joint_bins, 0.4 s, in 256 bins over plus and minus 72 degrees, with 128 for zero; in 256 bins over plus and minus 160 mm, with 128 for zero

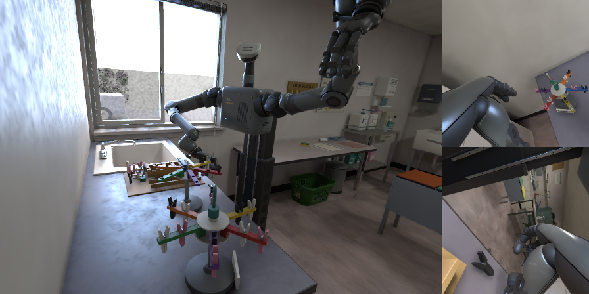R joints 50 58 -81 127 110 -34 -114, 318 39 69, 22 62 -76, -87 47 13, 19, tips 17 21 107, 26 71 109, 6 44 75, -13 40 67. L joints 30 100 18 74 94 -101 -5, 441 606 580, 0 0 -100, -100 0 0, 96, tips 17 13 122, 29 -106 123, 6 -107 125, -18 -107 121. Torso joints 771. Base. Camera 1023 819 535, -67 -69 -28, -73 68 6

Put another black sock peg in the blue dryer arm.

122 124 127 120 128 128 118 52 128 128 128 128 128 128 128 128 128 128 128 128 128 128 127 128 128 128 128 255 128 128 128 128 128 128 128 128 128 128 128 128 128 128 128 128
